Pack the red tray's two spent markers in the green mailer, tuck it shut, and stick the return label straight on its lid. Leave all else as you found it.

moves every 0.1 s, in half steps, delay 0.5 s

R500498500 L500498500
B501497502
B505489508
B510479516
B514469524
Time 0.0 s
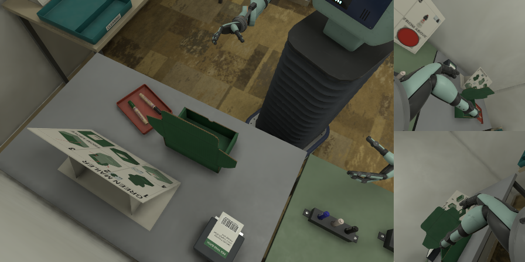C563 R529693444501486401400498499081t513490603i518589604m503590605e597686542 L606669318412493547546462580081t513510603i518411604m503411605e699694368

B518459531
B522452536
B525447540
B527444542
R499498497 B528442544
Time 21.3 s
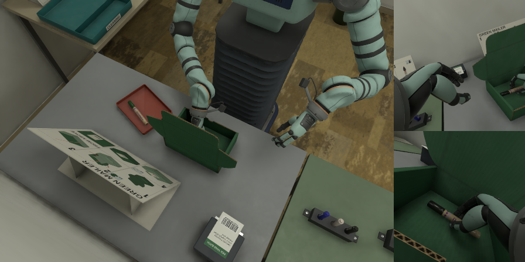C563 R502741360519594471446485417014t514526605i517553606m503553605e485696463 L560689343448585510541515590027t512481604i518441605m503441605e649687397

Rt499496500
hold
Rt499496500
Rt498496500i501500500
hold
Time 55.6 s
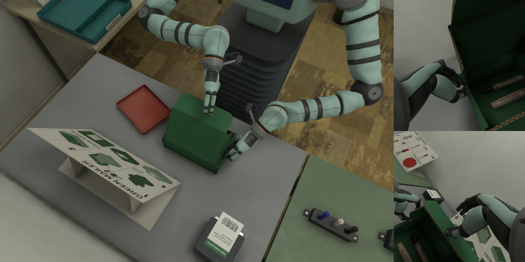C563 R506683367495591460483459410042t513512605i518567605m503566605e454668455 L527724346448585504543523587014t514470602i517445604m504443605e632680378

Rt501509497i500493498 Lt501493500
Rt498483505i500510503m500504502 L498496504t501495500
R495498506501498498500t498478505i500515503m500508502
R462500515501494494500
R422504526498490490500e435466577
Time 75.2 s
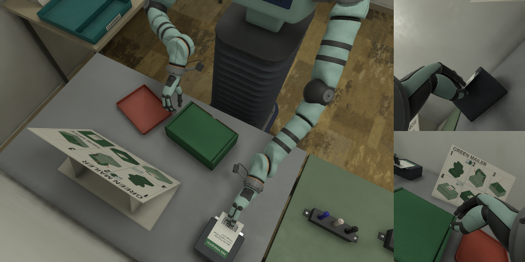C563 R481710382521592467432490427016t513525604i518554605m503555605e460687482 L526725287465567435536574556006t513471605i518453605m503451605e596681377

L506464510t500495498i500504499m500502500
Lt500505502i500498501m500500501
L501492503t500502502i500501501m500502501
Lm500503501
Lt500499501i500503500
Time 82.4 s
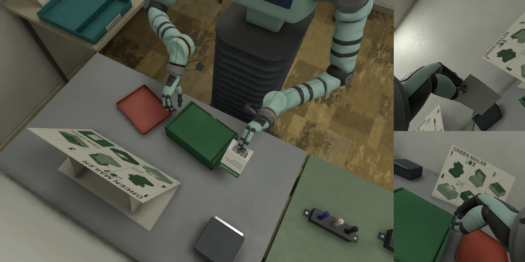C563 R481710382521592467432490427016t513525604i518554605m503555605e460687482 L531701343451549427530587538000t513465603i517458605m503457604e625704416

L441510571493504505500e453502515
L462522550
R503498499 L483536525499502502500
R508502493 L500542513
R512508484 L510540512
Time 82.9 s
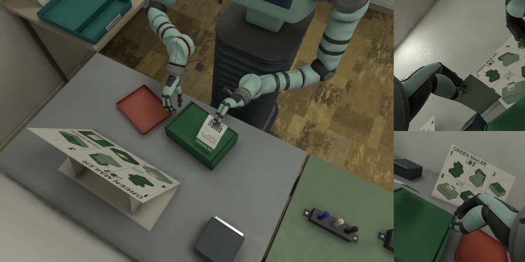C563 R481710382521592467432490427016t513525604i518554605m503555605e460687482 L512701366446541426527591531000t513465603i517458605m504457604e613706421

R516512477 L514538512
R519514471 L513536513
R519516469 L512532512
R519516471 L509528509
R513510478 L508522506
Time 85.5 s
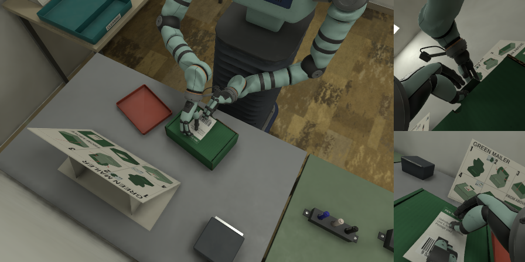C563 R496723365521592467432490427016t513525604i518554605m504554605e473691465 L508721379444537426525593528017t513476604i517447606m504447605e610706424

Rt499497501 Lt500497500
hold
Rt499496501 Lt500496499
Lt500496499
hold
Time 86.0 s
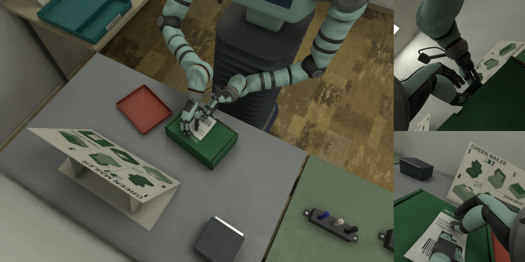C563 R496723365519592465432487428015t513526604i518554605m504554605e473692466 L508720379444537426525593528022t513481605i517447606m503447605e610706424

Rt499495501 L501496498t500497500
Rm499500501 Lt500497500
hold
Rt499494500 L502498501
R502510501 Lt499499500
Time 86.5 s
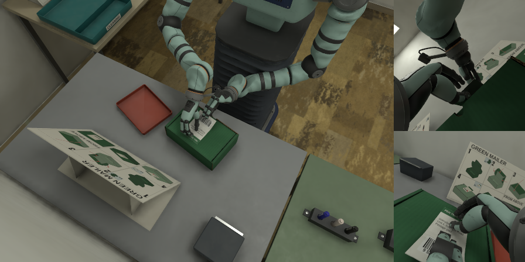C563 R496723365519592465432487428015t513526604i518554605m504554605e473692466 L508720379444537426525593528018t513478604i517447606m503447605e610706424

L504498502
L506498505
Rt499495501m500501501 L509496509t499500500
Rt500496501i500499500 L513496515
Rt500505499i500496499m500499500 L517496520t499499499
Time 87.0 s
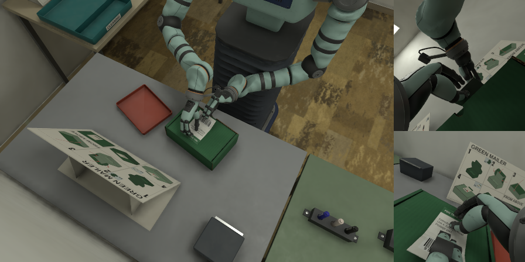C563 R496723365519592465432486428016t513525604i518554605m503554605e473692466 L508720379444537426525593528016t513475604i517447606m503447605e610706424

Rt501511497i500492497m500498499 L521496521t500499499
Rt501513496i500492497m500496499 L522494522t500499500
Rt499497501i500504501m500501501 L524494523
R503500504503500499500m500502502 L532492516
R505486507504498496500t499491503m500503503 L543486503
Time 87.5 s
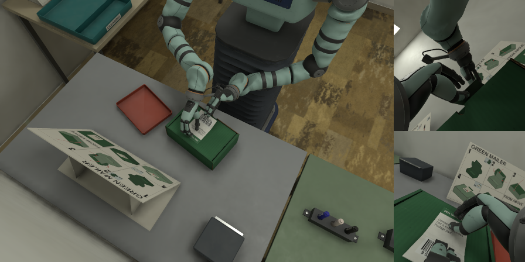C563 R496723365519592465432486428016t513524604i517553605m503553605e474692466 L511720382444538426525593528016t512476605i517447606m503447605e613706426

R513478515504498496500m500503503 L549482486
R523476529m500501500 L552478472
R533484541m500499499e509514522 L553474461
R539496544e514516527 L554472458
R532510536e514514525 L549472459
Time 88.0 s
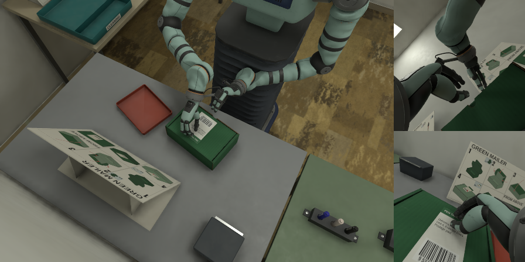C563 R496723366520592466432488428015t513526604i518553605m504554605e473692466 L519718386444538426525593528016t512475605i517447606m503447605e622706429

R518516522e509508518 L544470459
R508516511503498499500e503504508 L539474461
R503514504504498496500e496500500 L532478467
R501510503e497500501 L525482477
R501506503496502504500e505504507 L516488486
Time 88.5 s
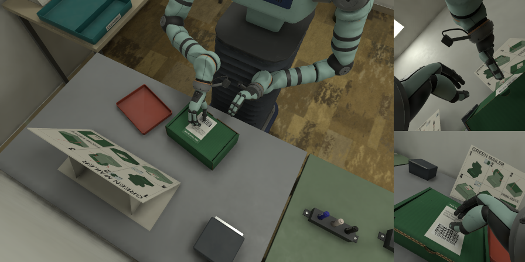C563 R504721375521592467432489427017t513524604i518554605m504554605e476696472 L533712375444538426525593528016t512475605i517447606m503447605e636703424

R503506504492504507500e509506509 L509492495
R503506504496504504500
Rm499501501 L500498500
R500506500500500500500
hold
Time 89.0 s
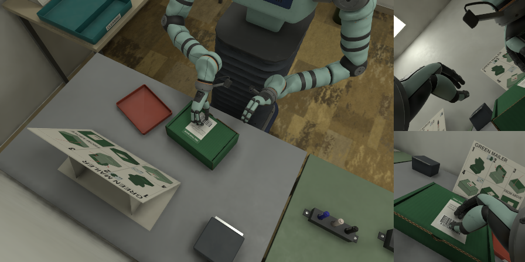C563 R505724376521592467432489427017t513524604i518554605m504554604e477696473 L541707367444538426525593528016t512475605i517447606m503447605e643699421

hold
hold
Rt500498501
hold
Rm500500502 L497498501
hold
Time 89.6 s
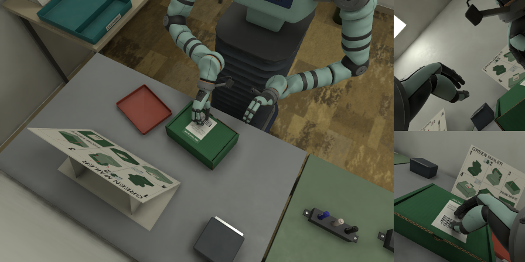C563 R506724376518592464432486428016t513525604i518554605m503554605e478697474 L542707367444537426525593528016t512475605i517447606m503447605e643699421

hold
Rm500501501
R499504502t499495500i500502500m500504501 L501498498t500502500i500498500m500498500
R498484504t499489500i500508500m499511501 L506498487504502497500t500508500i500492500m500492500
R492462507t499481500i500513500m499518500 L511500477509502495500t500513500i500487500m500487500
R475448519499500502500t500482499i500517500m500519499 L518500464513502495500t500517500i500483500m500483500
R459448533498502504500t500483500i500518500m500517499e470492525 L522500455519502494500t500519500i500482500m500482500
R444458546499502506500t500488500i500515500m501512500e458486540 L524500452520504492500t500516500i500485500m500484500
R431470553499502506500m500507500e451482554 L526500448520504492500
R426476555499502506500e449478562 L525500445520504492500
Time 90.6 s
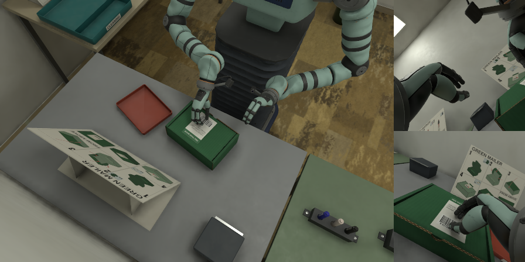C563 R505722377518592465432486428027t512519605i518558605m503559606e477697474 L542707365444540427526592530023t512478605i518442606m503443605e645698419

R425476557498502508500e450472565 L524502447521504493500
R428476556498502508500e454466566 L525502450520502492500
R432478551499502506500e458464562 L522500455517502493500
R446482542499502506500e467468548 L517500466513502495500
R463488531e479476534 L511500477508502497500
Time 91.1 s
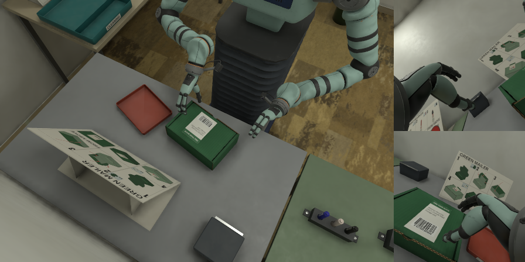C563 R491711387514592463431482430069t512498605i518580605m503580606e466693486 L548709351445556438533583545068t512501605i518420606m503420605e650693411

R481494515e489486517
R496496504e498494504 L503498499
Re501500498
hold
hold
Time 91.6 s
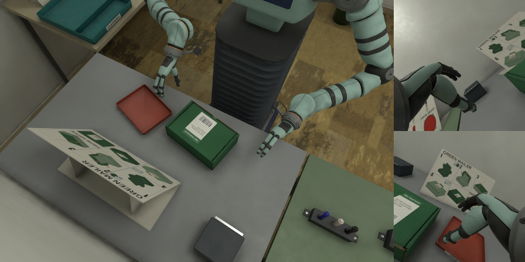C563 R473706400508592462432477431070t512498605i518581605m503581606e456684502 L554710339447568449539573556070t512502605i518420606m503419605e655685400

hold
hold
hold
hold
hold
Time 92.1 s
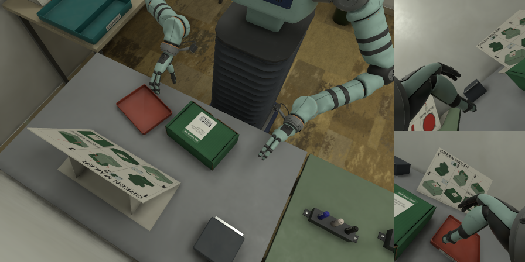C563 R471705401508592462431477431070t512498605i518581605m503581606e455684502 L554710339447568450540573556070t512502605i518420606m503419605e655685400

hold
hold
hold
hold
hold
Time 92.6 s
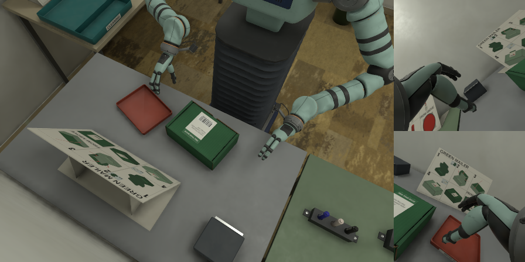C563 R471705401508592462431477431070t512498605i518581605m503581606e456684502 L554710339447568450540573556070t512502605i518420606m503419605e655685400

hold
hold
hold
hold
hold
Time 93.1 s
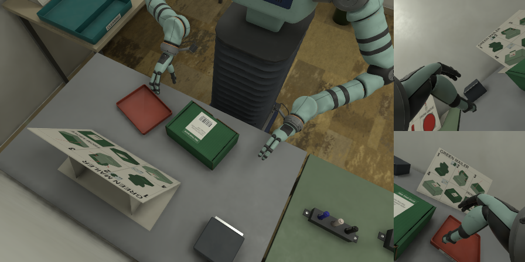C563 R471705401508592462431477431070t512498605i518581605m503581606e456684502 L554710339447568450540573556070t512502605i518420606m503419605e655685400

done
